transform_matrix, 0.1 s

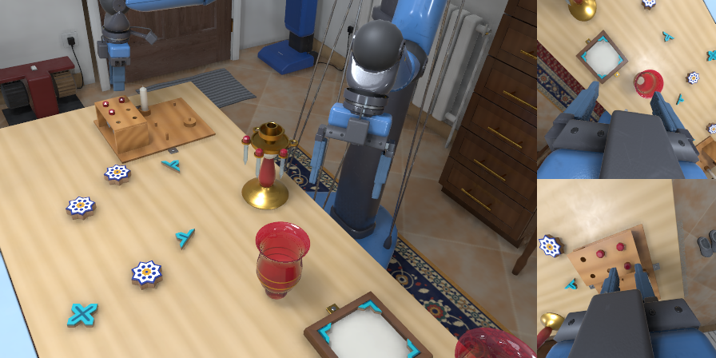R 613 -292 146, 11 -1 -99, -14 -99 0, 30. L 485 464 314, 26 22 -94, 64 -77 0, 94. Base. Camera 972 897 843, -46 -61 -64, -83 55 7
right matrix: 0.984 -0.144 0.107 0.613 -0.143 -0.990 -0.011 -0.292 0.107 -0.005 -0.994 0.146; gripper: 0.030
left matrix: 0.719 0.643 0.264 0.485 0.604 -0.766 0.222 0.464 0.345 0.000 -0.939 0.314; gripper: 0.094
base: 0.000 0.000 0.000

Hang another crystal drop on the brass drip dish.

right matrix: 0.984 -0.144 0.107 0.613 -0.144 -0.990 -0.011 -0.292 0.107 -0.005 -0.994 0.141
